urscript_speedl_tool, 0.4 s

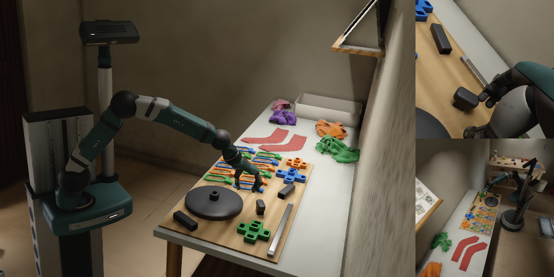R 202 748 1317, 2 100 8, 100 -1 -4, 42, tips 15 19 125, 21 75 126, 4 75 125. Base. Camera 1727, 3 39 92, 100 -7 0

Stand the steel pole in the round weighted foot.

speedl(in_tool([-0.111, 0.196, 0.091, -0.05, 0.13, 0.33]), a=5)
rq_move(187)
set_thumb([0.001, 0.019, -0.004])
set_index([0.000, -0.015, -0.002])
set_middle([0.000, -0.012, -0.002])
set_base([0.000, 0.000, 0.000])
